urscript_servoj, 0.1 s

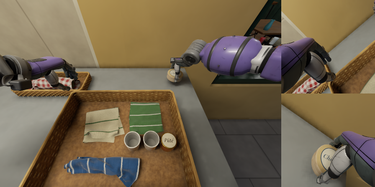R joints 118 37 -105 76 63 -47 53, 679 -197 61, 0 0 -100, 100 1 0, 84, tips 15 -1 125, 20 98 126, 4 98 125, -12 96 122. L joints 100 87 -68 136 56 -53 48, 473 261 193, 24 -5 -97, -95 20 -24, 34, tips 15 -23 124, 21 -71 126, 4 -71 126, -12 -72 122. Torso joints 388. Base. Head 0 49. Camera 178 0 465, 66 0 -75, 0 -100 0
servoj([2.0551, 0.6544, -1.8339, 1.3203, 1.0980, -0.8254, 0.9238]) # right
rq_move(32) # right
set_thumb([0.015, -0.001, 0.125]) # right
set_index([0.020, 0.098, 0.126]) # right
set_middle([0.004, 0.098, 0.125]) # right
set_ring([-0.012, 0.096, 0.122]) # right
servoj([1.7373, 1.5181, -1.1860, 2.3667, 0.9692, -0.9247, 0.8334]) # left
rq_move(166) # left
set_thumb([0.015, -0.023, 0.124]) # left
set_index([0.021, -0.071, 0.126]) # left
set_middle([0.004, -0.071, 0.126]) # left
set_ring([-0.012, -0.072, 0.122]) # left
set_torso([0.388])
set_base([0.000, 0.000, 0.0000])
set_head([0.0008, 0.8499])

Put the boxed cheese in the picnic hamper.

servoj([2.0800, 0.6665, -1.8208, 1.3508, 1.1101, -0.8595, 0.9205]) # right
rq_move(72) # right
set_thumb([0.016, 0.007, 0.126]) # right
set_index([0.020, 0.092, 0.127]) # right
set_middle([0.004, 0.097, 0.125]) # right
set_ring([-0.013, 0.096, 0.122]) # right
servoj([1.7372, 1.5190, -1.1861, 2.3674, 0.9689, -0.9244, 0.8336]) # left
set_thumb([0.015, -0.023, 0.125]) # left
